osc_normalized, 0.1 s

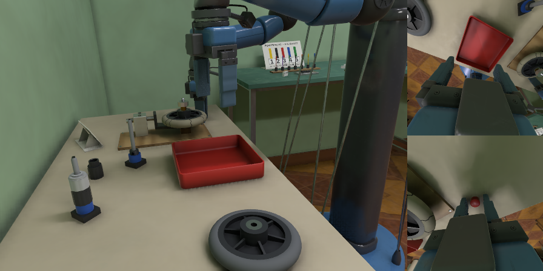R 376 -217 12, 0 0 -100, -57 -82 0, 37. L 500 129 167, 0 0 -100, 0 -100 0, 94. Base. Camera 754 642 298, -38 -86 -35, -90 42 -6

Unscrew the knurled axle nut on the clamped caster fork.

[0.000, 0.000, 0.081, 0.000, 0.000, -0.055, 0.01, 0.000, 0.000, 0.000, 0.000, 0.000, 0.000, -1.00, 0.000, 0.000, 0.000]
